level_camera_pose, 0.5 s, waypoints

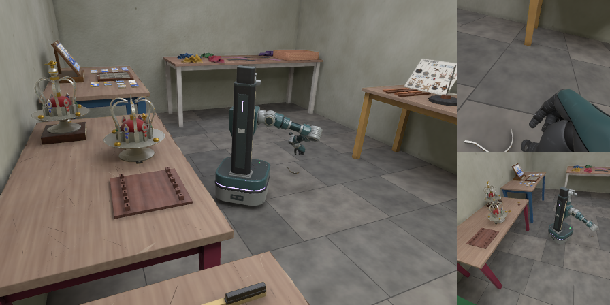R 638 1081 2474, -10 91 41, 98 1 22, 10, tips 15 29 125, 15 64 125, 7 43 75, -10 40 66, -22 39 60. Base. Camera 1308, 1 40 92, 100 -3 0
R660770868490591541598501522010t500500500i500500500m500500500r500500500l500500500 B500500500

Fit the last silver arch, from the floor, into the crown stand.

R654796885474581552589500546010i499500500
